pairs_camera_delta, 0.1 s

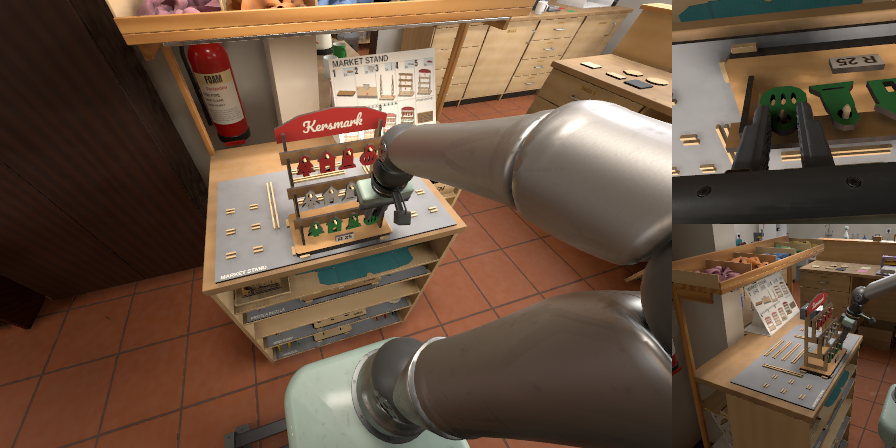R 91 -28 603, -8 42 91, -96 21 -18, 20. Base. Camera 550, 0 -64 -76

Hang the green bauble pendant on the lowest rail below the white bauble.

position x=+0 y=-2 z=+2 rotation rx=+0.1 ry=+0.0 rz=+0.0 grip=-20 | base forward=+0 left=+0 turn_left=+0.0
